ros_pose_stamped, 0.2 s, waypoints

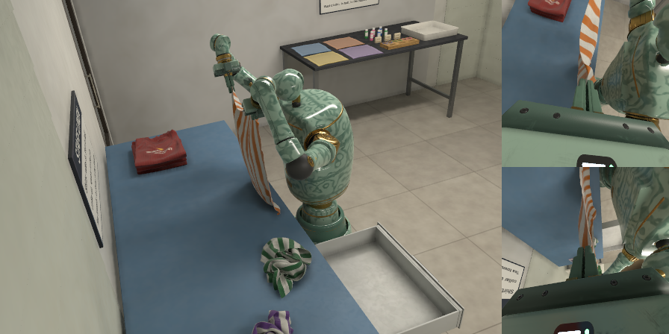R 344 -150 1293, 0 50 -87, -100 0 0, 2. L 341 151 1288, -1 -66 -75, -100 1 1, 2. Base. Camera 782 1626 1986, -23 -83 -51, -94 32 -9
right_pose: {position: {x: 0.3439, y: -0.1504, z: 1.2934}, orientation: {x: -0.682, y: 0.684, z: 0.184, w: 0.182}}
right_gripper: {position: 0.0020}
left_pose: {position: {x: 0.3407, y: 0.1507, z: 1.2882}, orientation: {x: 0.660, y: -0.663, z: 0.247, w: 0.253}}
left_gripper: {position: 0.0021}
base: {forward: 0.0000, left: 0.0000, turn_left: 0.000}

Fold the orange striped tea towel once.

right_pose: {position: {x: 0.3678, y: -0.1508, z: 1.2749}, orientation: {x: -0.682, y: 0.684, z: 0.183, w: 0.183}}
right_gripper: {position: 0.0000}
left_pose: {position: {x: 0.3647, y: 0.1503, z: 1.2698}, orientation: {x: 0.659, y: -0.663, z: 0.250, w: 0.253}}
left_gripper: {position: 0.0011}
base: {forward: 0.0001, left: -0.0007, turn_left: 0.000}
